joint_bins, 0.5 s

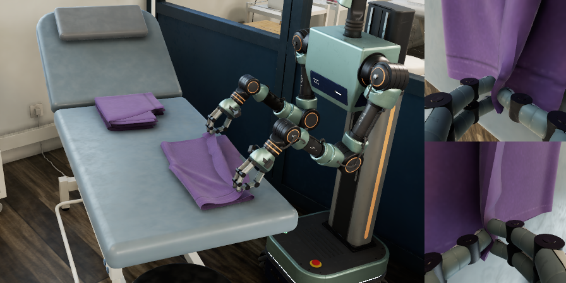R joints -6 -8 133 -5 -85 -6, 494 -220 50, 67 0 -74, 74 0 67, 0, tips 0 -12 145, 12 0 145, -12 1 145. L joints 9 -9 115 -8 -82 -4, 586 206 47, 67 0 -74, -74 0 -67, 0, tips 0 11 144, 12 -7 148, -12 -6 147. Torso joints 539. Base. Camera 1330 1496 913, -40 -81 -43, -91 42 5

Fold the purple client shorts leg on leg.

128 129 128 129 128 129 104 128 86 143 128 173 139 128 171 139 128 128 128 128 128 128 109 128 173 143 128 83 140 128 83 139 128 128 128 128
